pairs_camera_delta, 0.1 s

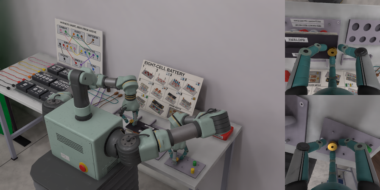R 171 323 1765, 2 84 55, 69 38 -61, 37, tips 0 -27 146, 23 14 146, -22 13 146. L -59 141 1891, 3 84 55, -100 -2 7, 34, tips 0 25 146, 22 -13 146, -22 -13 146. Base. Camera 1263, -3 -84 -55

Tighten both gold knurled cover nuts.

R: position x=+0 y=+1 z=+0 rotation rx=+0.1 ry=+0.1 rz=+0.0 grip=-7 thumb thumb_x=+0 thumb_y=+3 thumb_z=+0 index index_x=-2 index_y=-1 index_z=+0 middle middle_x=+4 middle_y=-3 middle_z=+0 | L: position x=+0 y=+0 z=+0 rotation rx=+0.0 ry=+0.1 rz=-0.1 grip=+1 index index_x=+0 index_y=+0 index_z=+0 middle middle_x=+0 middle_y=+0 middle_z=+0 | base forward=+0 left=+0 turn_left=+0.0
